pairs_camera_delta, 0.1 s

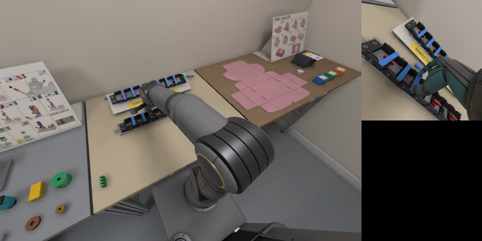R -152 -43 619, 0 63 78, -44 -70 56, 22, tips 13 16 105, 13 65 106, 6 37 57. Base. Head -27 52. Camera 1375, 0 -62 -78

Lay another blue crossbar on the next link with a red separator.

position x=+11 y=-8 z=+13 rotation rx=+0.4 ry=-0.6 rz=-0.8 grip=-15 thumb thumb_x=+0 thumb_y=+8 thumb_z=-1 index index_x=+1 index_y=-7 index_z=-1 middle middle_x=+0 middle_y=+0 middle_z=+0 | base forward=+0 left=+0 turn_left=+0.0
